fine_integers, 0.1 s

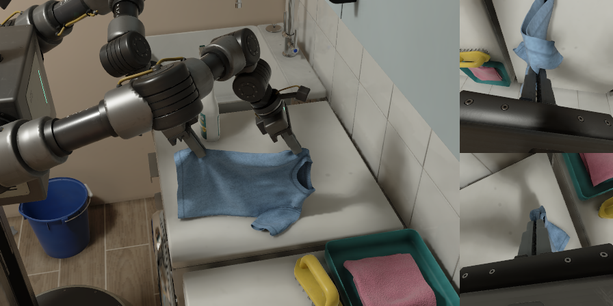R 704 -164 206, 47 -8 -88, -16 -99 1, 3. L 486 -128 205, 47 -10 -88, 17 99 -2, 4. Base. Camera 389 -1177 995, 12 79 -61, 98 -18 -3
70437,-16355,20616,29879,-2342,7667,321,48572,-12843,20473,2141,26328,-828,407,0,0,0

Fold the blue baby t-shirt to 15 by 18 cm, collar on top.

70423,-15356,19590,29628,-2217,7608,164,48653,-11853,19549,1953,26302,-1555,263,-1,1,-4
